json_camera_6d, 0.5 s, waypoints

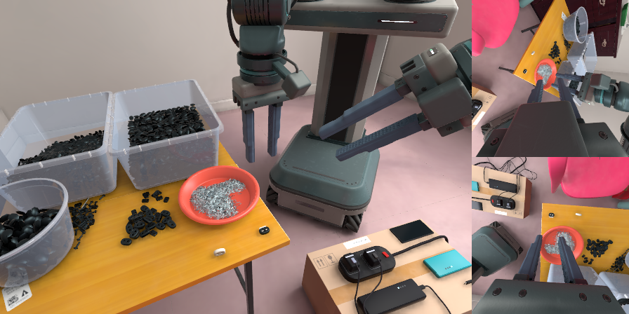R 45 -9 478, 5 79 61, -93 27 -27, 32. L 132 -20 351, -67 40 63, -65 -72 -22, 28. Camera 1102, -6 -80 -60
{"right": {"position": [0.045, -0.009, 0.478], "rotation": [0.375, 0.546, -0.749, -0.925, 0.267, -0.269], "gripper": 0.032}, "left": {"position": [0.132, -0.020, 0.351], "rotation": [-0.363, 0.558, -0.746, -0.652, -0.724, -0.225], "gripper": 0.028}}

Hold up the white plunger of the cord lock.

{"right": {"position": [0.053, 0.093, 0.556], "rotation": [0.375, 0.546, -0.749, -0.925, 0.267, -0.269], "gripper": 0.032}, "left": {"position": [0.139, 0.083, 0.429], "rotation": [-0.363, 0.558, -0.746, -0.652, -0.724, -0.224], "gripper": 0.028}}
